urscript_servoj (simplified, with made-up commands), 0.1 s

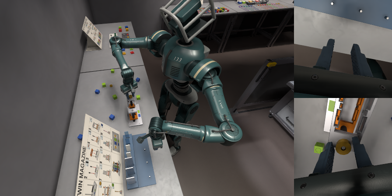R joints 91 34 -101 116 -94 80 -15, 375 -94 156, -1 0 -100, 99 13 -1, 34. L joints 72 65 -79 110 81 -87 -155, 420 303 147, 0 0 -100, -34 -94 0, 32. Torso joints 502. Base. Camera 626 581 919, -34 -58 -74, -86 51 -1
right: servoj([1.5832, 0.5903, -1.7637, 2.0253, -1.6364, 1.3975, -0.2603])
right: rq_move(175)
left: servoj([1.2484, 1.1263, -1.3801, 1.9185, 1.4102, -1.5214, -2.7068])
left: rq_move(180)
set_torso([0.502])
set_base([0.000, 0.000, 0.0000])

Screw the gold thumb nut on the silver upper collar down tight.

right: servoj([1.6105, 0.5851, -1.7798, 2.0264, -1.6166, 1.3904, -0.7814])
left: servoj([1.2560, 1.1279, -1.3758, 1.9214, 1.4171, -1.5307, -2.7063])
set_torso([0.498])
set_base([0.000, 0.000, -0.0002])
